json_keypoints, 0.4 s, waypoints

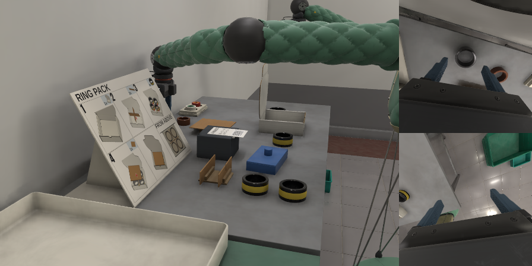R 626 -553 249, 0 0 -100, 0 -100 0, 110. L 937 253 69, 0 0 -100, 15 -99 0, 80. Base. Camera 200 1559 457, 39 -87 -29, -91 -41 1
{"right": {"points": [626.3, -553.2, 368.6, 625.9, -488.0, 248.7, 626.0, -618.0, 248.5]}, "left": {"points": [936.6, 253.1, 189.2, 944.1, 203.4, 69.4, 929.1, 302.0, 69.1]}, "base": [0.0, 0.0, 0.000]}

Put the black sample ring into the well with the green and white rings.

{"right": {"points": [625.9, -553.1, 368.7, 625.7, -488.0, 248.7, 625.8, -618.0, 248.7]}, "left": {"points": [936.2, 253.4, 176.9, 943.4, 203.8, 57.0, 928.8, 302.5, 56.8]}}
